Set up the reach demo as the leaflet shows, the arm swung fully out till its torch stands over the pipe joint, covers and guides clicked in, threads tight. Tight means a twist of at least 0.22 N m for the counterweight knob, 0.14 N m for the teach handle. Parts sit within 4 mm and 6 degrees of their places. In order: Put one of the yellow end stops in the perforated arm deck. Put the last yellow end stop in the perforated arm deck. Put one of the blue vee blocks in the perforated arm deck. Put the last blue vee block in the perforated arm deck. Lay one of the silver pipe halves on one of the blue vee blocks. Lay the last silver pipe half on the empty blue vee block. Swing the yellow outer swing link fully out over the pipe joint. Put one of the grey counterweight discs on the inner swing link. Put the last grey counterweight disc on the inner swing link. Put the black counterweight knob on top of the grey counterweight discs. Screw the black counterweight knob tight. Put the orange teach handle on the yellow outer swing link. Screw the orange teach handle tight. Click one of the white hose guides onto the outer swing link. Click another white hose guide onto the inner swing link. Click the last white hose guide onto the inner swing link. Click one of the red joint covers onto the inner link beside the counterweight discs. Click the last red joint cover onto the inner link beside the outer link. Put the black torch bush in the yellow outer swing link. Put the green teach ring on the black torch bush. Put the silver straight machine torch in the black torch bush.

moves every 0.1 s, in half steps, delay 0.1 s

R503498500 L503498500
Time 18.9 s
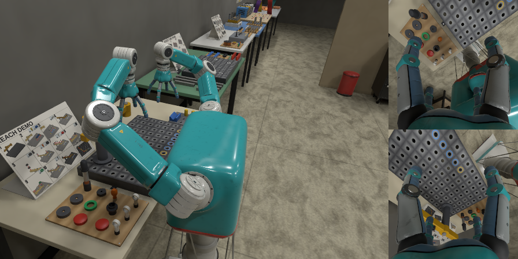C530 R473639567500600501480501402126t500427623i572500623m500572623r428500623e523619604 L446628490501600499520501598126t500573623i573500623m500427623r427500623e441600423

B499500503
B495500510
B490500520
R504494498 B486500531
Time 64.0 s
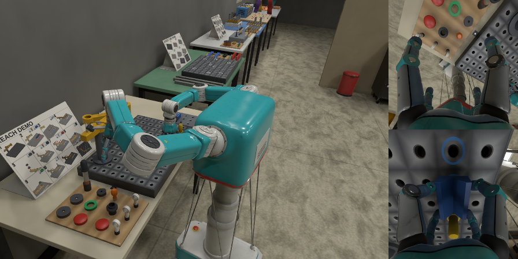C530 R481713575500600500545500411070t500458623i542500623m500542623r459500623e522661634 L438659471500600500413500549126t500573623i573500623m500427623r427500623e474615408

Ri467503489r533503489
Ri467503489r533503489
R501498498t500517496i474502493m500474493r526502493
Rt500506499i491501499m500491499r509501499
R501496498t500499500i501500500m500501500r499500500
Rt500498500i502500500m500502500r498500500
Rt500497500i503500500m500503500r497500500
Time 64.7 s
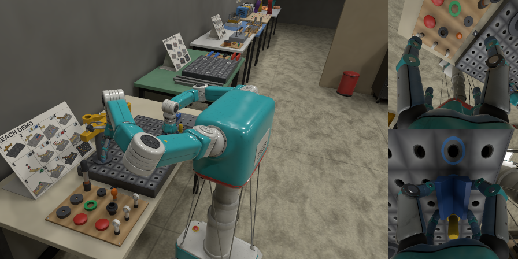C530 R481713575500600500545500411075t500456623i544500623m500544623r456500623e522661634 L438659471500600500413500549126t500573623i573500623m500427623r427500623e474615408

R500496500t500497500i503500500m500503500r497500500
R500496500t500495500i505500500m500505500r495500500
hold
R501492498t500497500i504500500m500504500r496500500
R501478498t500494500i506500500m500506500r493500500
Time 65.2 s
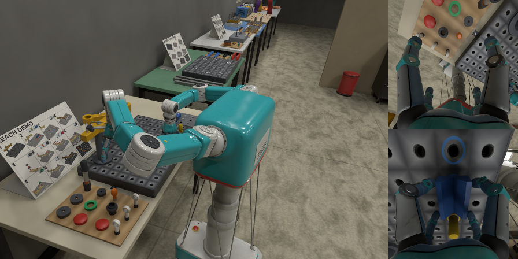C530 R481713575500600500545500411084t500451623i548500623m500549623r452500623e522661634 L438659471500600500413500549126t500573623i573500623m500427623r427500623e474615408

R502460501
R502448514r496500500
R503444531i502500500
R503448558
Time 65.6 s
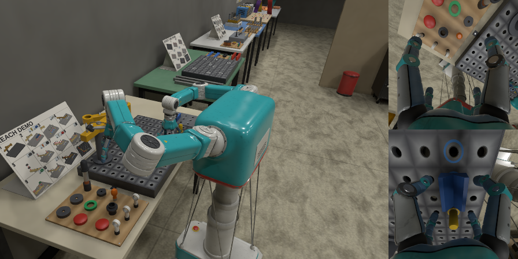C530 R481706576500600500545500411095t500446623i554500623m500554623r446500623e522658635 L438659470500600500413500549126t500573623i573500623m500427623r427500623e474615408

R503456583
R502468597
R503478603
R505488604502500501500
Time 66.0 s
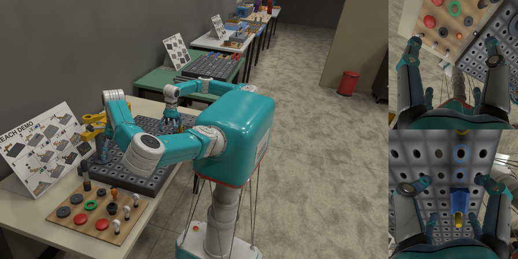C530 R482697592500600500545500411096t500445623i554500623m500554623r446500623e529652645 L438659471500600500413500549126t500573623i573500623m500427623r427500623e474615408

R504492606
R504498606
R505500604
R505502604
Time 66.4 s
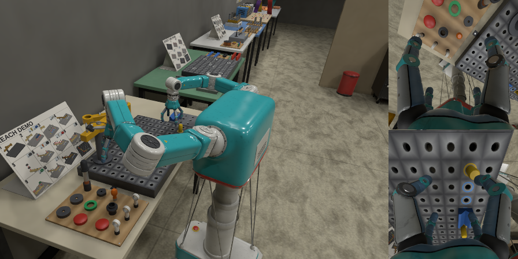C530 R483696615500600500545500411096t500445623i554500623m500554623r446500623e542650655 L438659471500600500413500549126t500573623i573500623m500427623r427500623e474615408

R504504606
R505506604
R503508603
R504510598
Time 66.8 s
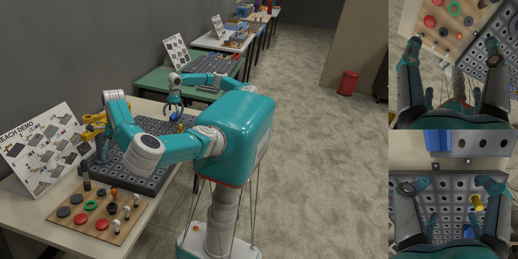C530 R484697637500600500545500411096t500445623i554500623m500554623r446500623e551649660 L438659471500600500413500549126t500573623i573500623m500427623r427500623e474615408

R504510591
R503508578
R504510567
R504512549
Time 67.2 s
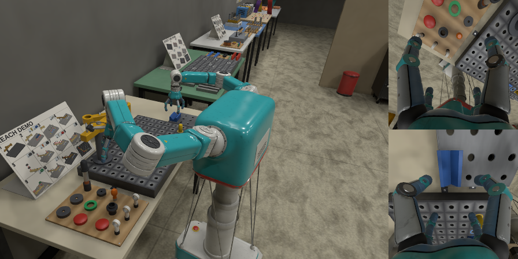C530 R484700657500600500545500411096t500445623i554500623m500554623r446500623e556649662 L438659471500600500413500549126t500573623i573500623m500427623r427500623e474615408

R503510531
R501504516
hold
hold
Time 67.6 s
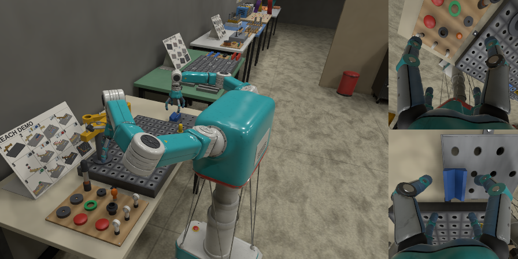C530 R485702665500600500545500411096t500445623i554500623m500554623r446500623e557650662 L438659471500600500413500549126t500573623i573500623m500427623r427500623e474615408

hold
R504516498
R508536496501500498500
R508550496
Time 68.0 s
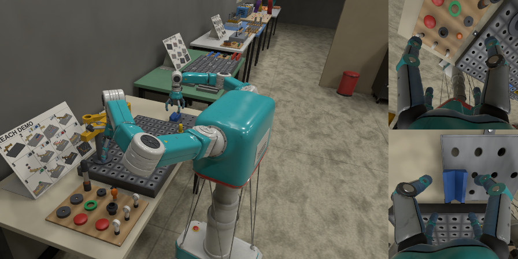C530 R485705665500600500545500411096t500445623i554500623m500554623r446500623e557651662 L438659470500600500413500549126t500573623i573500623m500427623r427500623e474615408

R504552498
R501544498
R501530498
R503512500
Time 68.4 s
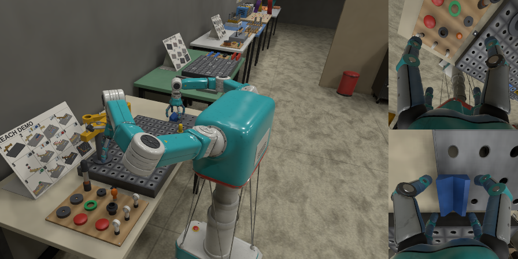C530 R486716664501600500545500411096t500445623i554500623m500554623r446500623e557656662 L438659471500600500413500549126t500573623i573500623m500427623r427500623e474615408

R503502500
hold
hold
R500494500t500506500i495500500m500496500r505500500
Rt500507500m500495500r506500500
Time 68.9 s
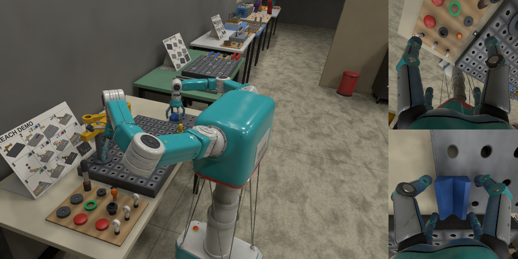C530 R486717665501600500545500411095t500445623i554500623m500554623r446500623e557657661 L438659471500600500413500549126t500573623i573500623m500427623r427500623e474615408

Ri495500500m500495500
Rt500502500i495500500m500495500r505500500
Ri495500500m500495500r505500500
Rt500501500i495500500m500495500r505500500
Rt500502500i495500500m500495500r505500500
Rt500504500i495500500m500495500r505500500
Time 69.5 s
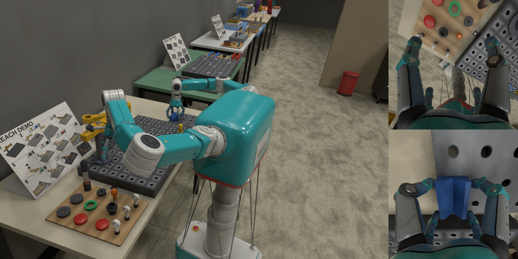C530 R486717665500600500545500411080t500452623i545500623m500546623r455500623e557657661 L438659471500600500413500549126t500573623i573500623m500427623r427500623e474615408

Rt500505500i499500500m500499500r500500501
Rt500505500r499500500
Ri493500499m500493499r507500499
Rt500513498i479500496m500479496r522500496
Rt500522495i467500490m500467490r533500490
Rt500524494i465500489m500465489r535500489
R500494500
R500486500
R500476500i467500489m500467489
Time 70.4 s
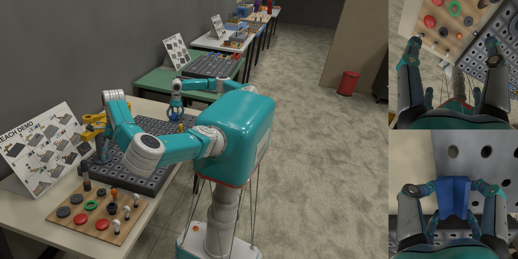C530 R486717665501600501545500411070t500458623i541500623m500541623r458500623e557657661 L438659471500600500413500549126t500573623i573500623m500427623r427500623e474615408

R501464498
R501456498
R500454500
R500462500
